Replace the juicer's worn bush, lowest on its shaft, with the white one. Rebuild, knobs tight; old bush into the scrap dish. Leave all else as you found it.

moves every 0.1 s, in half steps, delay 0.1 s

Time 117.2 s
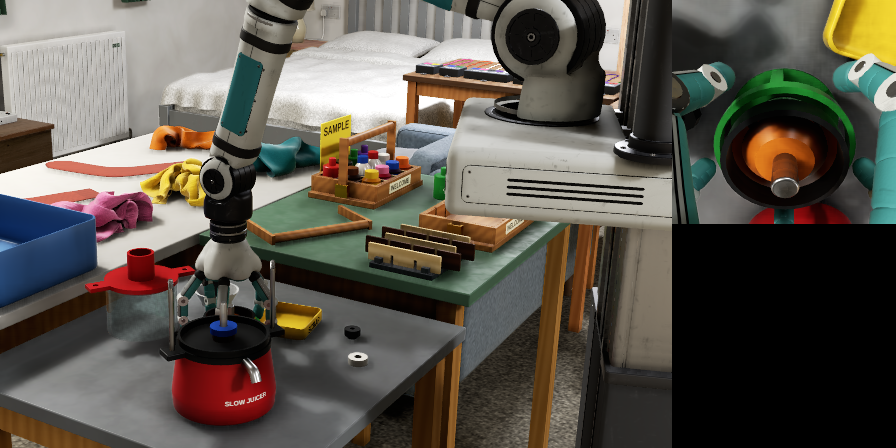C519 R461673627500600500554500416118t500433646i563480646m540554647r461554647l436479646e497517606

R500442500
R502442500
R502452500
R502470500
hold
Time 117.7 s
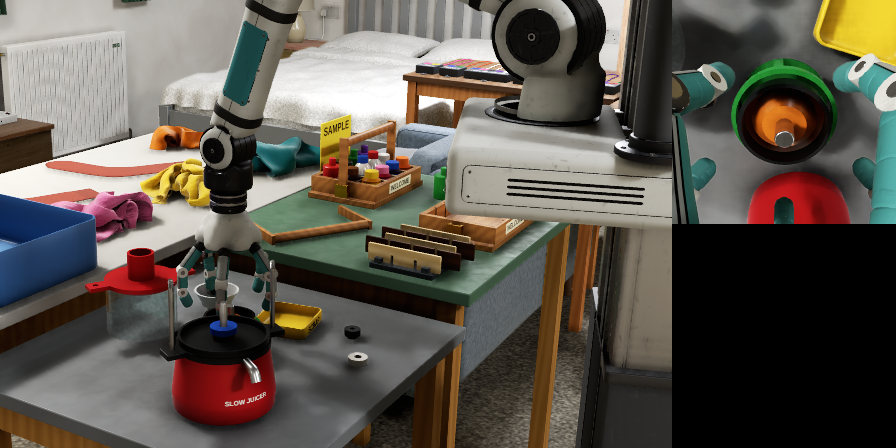C519 R461661627500600500554500416118t500433646i563480646m540554647r461554647l436479646e500507604

hold
hold
hold
R502476498t500503500i497501500m498498500r501498500l502501500
R502452492t500506500i494502500m496496500r503495500l506502500
R503426480t500509500i491503500m495493500r505493500l509503500
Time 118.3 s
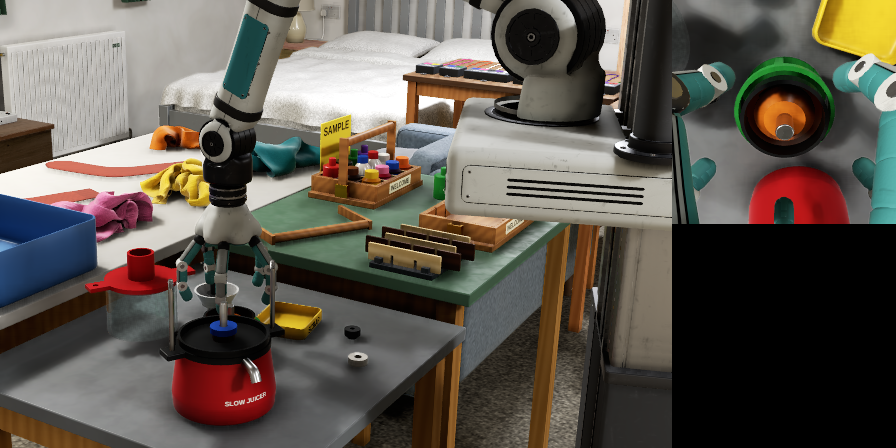C519 R461658627500600500554500416117t500434646i563480646m539554647r461554647l437480646e501504603

R504414464t500510500i490503500m494492500r506492500l510503500
R505410446i489503500m494491500r507491500l511503500
R506418430t500505500i489503500m493491500r507491500l511503500
R505428418t500506500i489504500m493490500r507490500l511504500
R507438409t500509500i489504500m493490500r507490500l511504500
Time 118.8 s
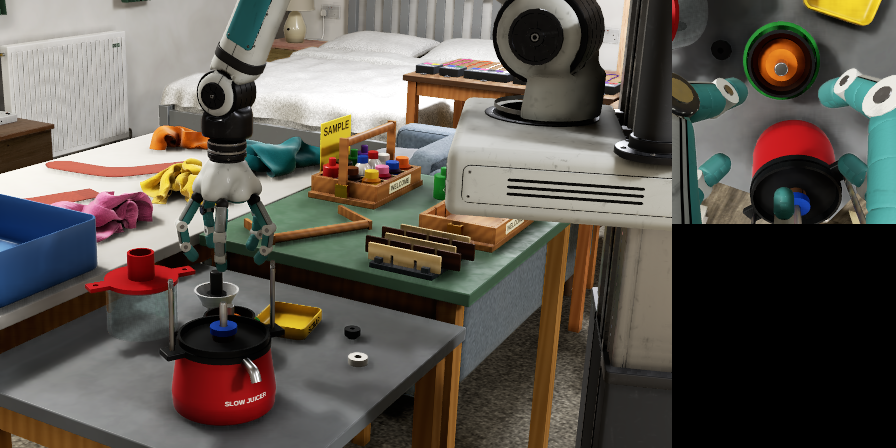C519 R462637616500600500554500416090t500446646i548484646m531542647r469542647l451484646e509486592

R508448403t500511500i489504500m493490500r507490500l511504500
R508460399t500511500i490503500m493491500r507491500l510503500
R506476401t500511500i496501500m497496500r503496500l505501500
R507496409t500504500i497501500m497497500r502497500l504501500
R506524436t500504500m499498500
